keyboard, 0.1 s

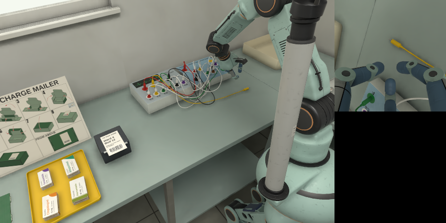R 319 664 1046, 52 81 25, -77 58 -28, 23, tips 0 -19 146, 17 10 146, -17 10 146. Base. Camera 785, -4 65 76, 100 6 0

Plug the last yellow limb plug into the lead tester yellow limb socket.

> d1 f16 s4 i1 q1 l3
